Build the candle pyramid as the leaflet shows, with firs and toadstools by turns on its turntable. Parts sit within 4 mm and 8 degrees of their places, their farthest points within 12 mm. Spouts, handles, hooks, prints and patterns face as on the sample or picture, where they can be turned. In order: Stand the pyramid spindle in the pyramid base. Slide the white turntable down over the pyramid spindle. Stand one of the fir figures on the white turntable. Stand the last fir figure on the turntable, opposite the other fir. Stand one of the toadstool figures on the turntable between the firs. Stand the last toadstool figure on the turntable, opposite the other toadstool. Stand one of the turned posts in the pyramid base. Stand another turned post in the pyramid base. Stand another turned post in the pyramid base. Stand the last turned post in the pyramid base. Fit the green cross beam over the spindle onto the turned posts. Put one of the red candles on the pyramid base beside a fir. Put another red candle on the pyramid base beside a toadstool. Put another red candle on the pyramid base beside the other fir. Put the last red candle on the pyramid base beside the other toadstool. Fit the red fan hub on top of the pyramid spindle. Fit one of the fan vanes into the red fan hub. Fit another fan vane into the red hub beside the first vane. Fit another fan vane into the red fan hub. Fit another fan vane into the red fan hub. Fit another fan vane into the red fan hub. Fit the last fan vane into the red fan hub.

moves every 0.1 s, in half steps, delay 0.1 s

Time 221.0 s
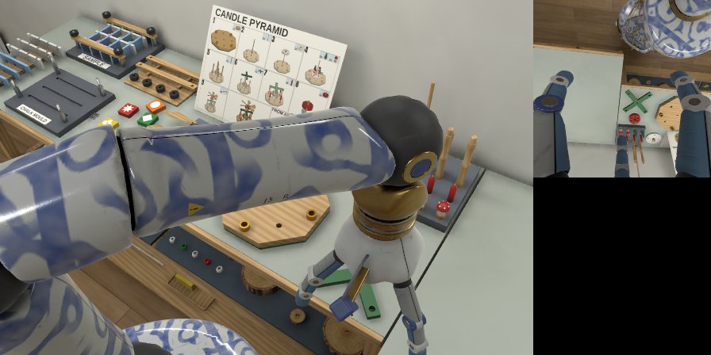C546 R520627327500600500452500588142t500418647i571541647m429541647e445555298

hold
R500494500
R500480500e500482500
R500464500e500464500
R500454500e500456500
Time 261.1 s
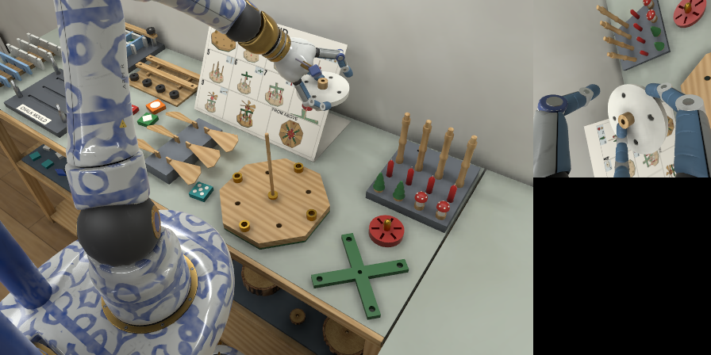C546 R519646463568572516427568506075t500456647i540523647m460523647e438554403

R399492461m517497497
R398496464499506498500i483497497
R400498463
R409498466498506501500m517497497
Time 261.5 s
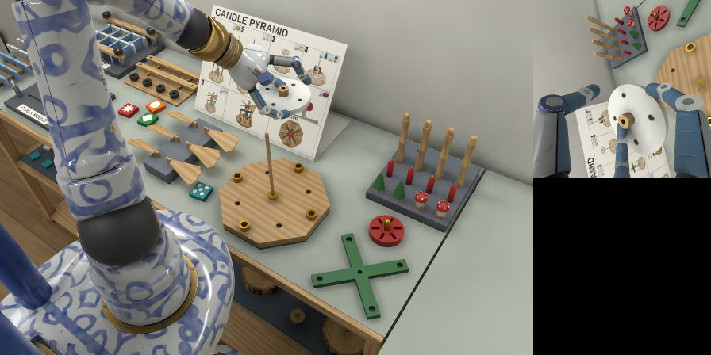C546 R497645455569571513428569508075t500456647i540523647m460523647e430548391

R423498470i482497497
R443500479498504501500m518497497
R462500487
R481502494
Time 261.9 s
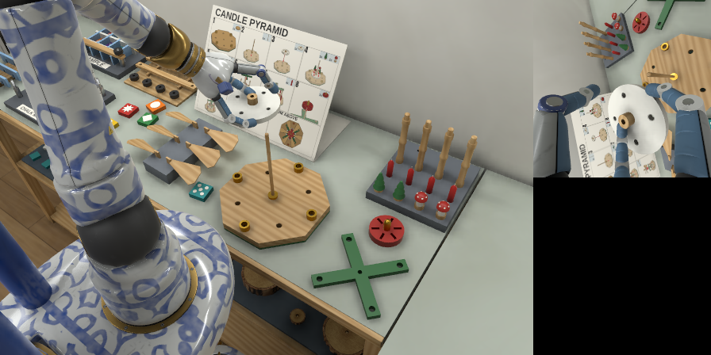C546 R482644450570571511428569509075t500456647i540523647m460523647e428546384

Ri481497497m518496497
hold
Rm519496497
Ri480496496m519496496
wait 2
R503498491m520496496
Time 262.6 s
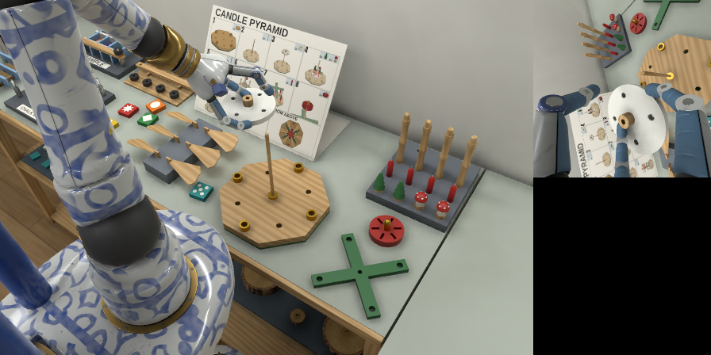C546 R481645449569571511428569509074t500456647i540523647m460523647e428546384

R510498478i479496496
R519498462499502498500
R524500452
R527500447501502497500
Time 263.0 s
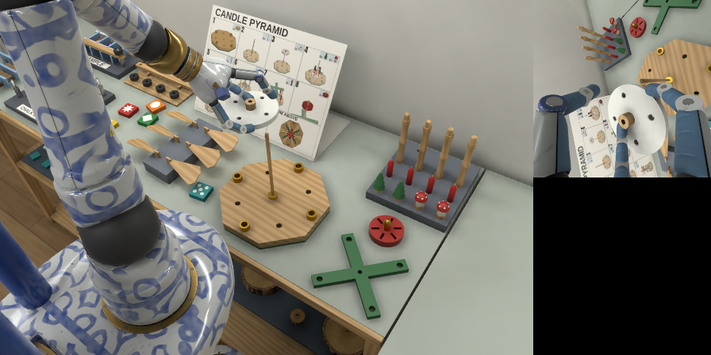C546 R483644445570571510428569510074t500456647i540523647m460523647e430544380

R527500447i478496495m521496496
R522502457
R514504472m521495496
R508508485i478496495
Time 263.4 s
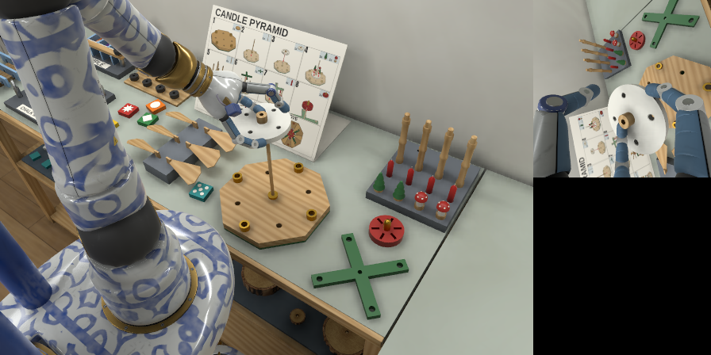C546 R489645434571570510429570511074t500456647i540522647m460523647e435542373

R503512495500502500500i477496495
R500516500m522496496
R500516500
R500514500
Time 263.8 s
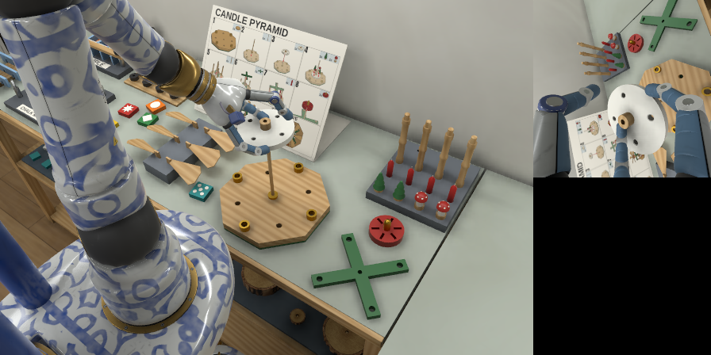C546 R489648432571570510429570511074t500456647i539522646m460522647e434543374

R500512500i477496495m523496495
hold
hold
R500500500i476496495
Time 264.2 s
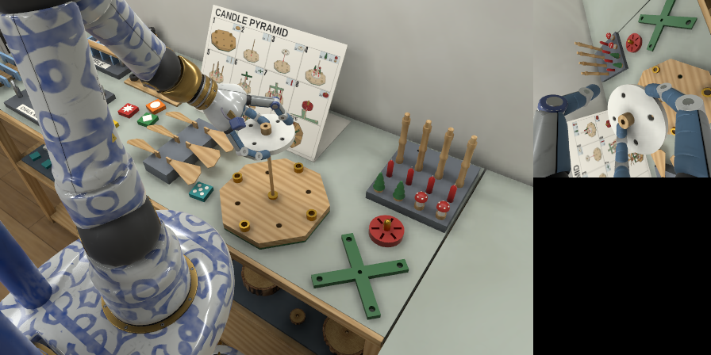C546 R490650432571570510429570511074t500456647i539522646m460522647e433543377

Rm524496495
hold
hold
hold
R501512502i475496495
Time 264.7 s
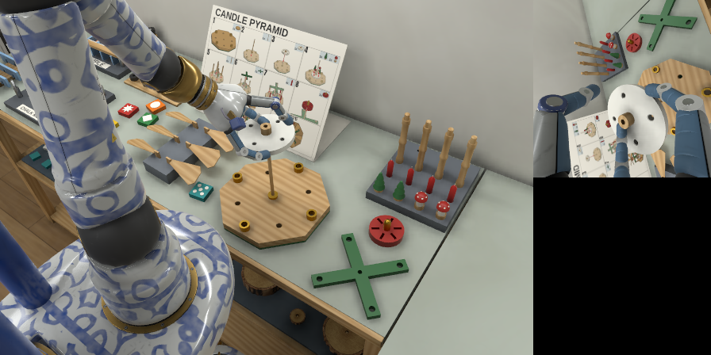C546 R490650432571570510429570511074t500456647i539522646m460522647e433543377

R499530503m525496495
R498552507e463520562
R499570509498500501500e454534584
R499582504e452546593
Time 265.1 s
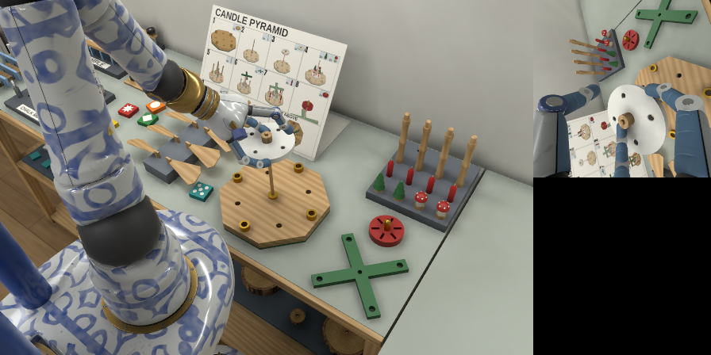C546 R489659434571570510430570511074t500456647i539522646m460522647e429546385

R500586500e452556593
R499586498501498502500i474496495m526496495e454564591
R499586498m526496494e461572586
R499584498501500502500
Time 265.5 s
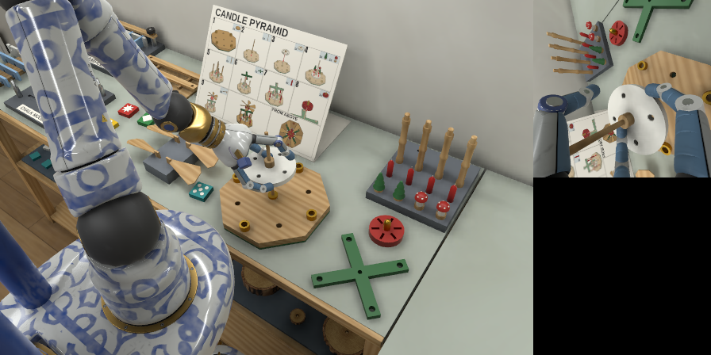C546 R489675434571570510430570510074t500456647i539522647m460522647e418558406

R499580496i474495494m526496494
R499564496
R499544498499500503500m527496494
R499530498i474495494m527497494
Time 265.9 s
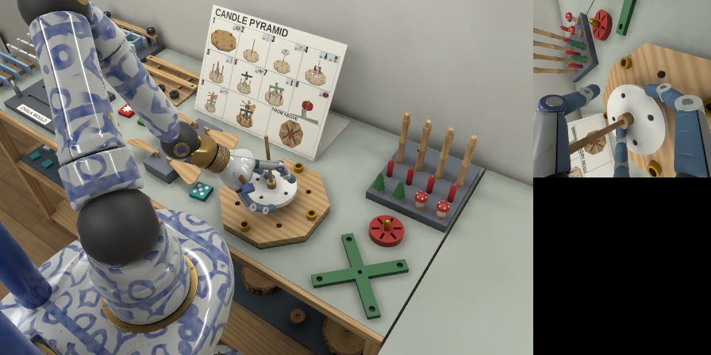C546 R489692434571570510430570510074t500456647i539523647m460521646e415573421

R499522498m528498494
R501510497
Rm529499494
Rm530500494
